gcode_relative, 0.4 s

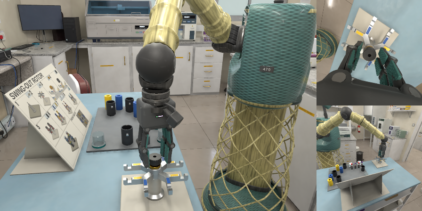R 931 -217 141, 0 -1 -100, 70 -71 0, 44. Camera 1387 5 475, -84 -40 -37, -43 90 1

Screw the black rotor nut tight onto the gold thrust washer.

G91 G1 X0.5 Y0.4 Z-0.3 A0.2 B0.1 C47.4 S43.9
